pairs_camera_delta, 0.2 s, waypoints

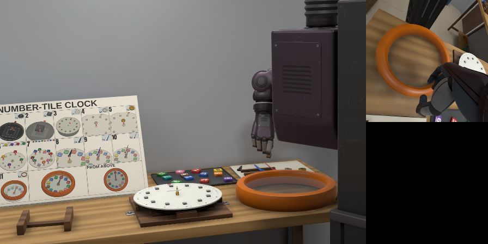R 249 89 1748, 14 85 52, -22 53 -82, 18, tips 14 18 90, 14 60 92, 5 37 62, -8 34 56, -18 33 50. Base. Camera 1276, -4 -98 -17

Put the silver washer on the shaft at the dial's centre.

position x=+17 y=-6 z=+29 rotation rx=-3.2 ry=+16.3 rz=+4.9 grip=+1 thumb thumb_x=+0 thumb_y=-1 thumb_z=+0 index index_x=+0 index_y=+1 index_z=+0 middle middle_x=+0 middle_y=+0 middle_z=+0 ring ring_x=+0 ring_y=+0 ring_z=+0 little little_x=+0 little_y=+0 little_z=+0
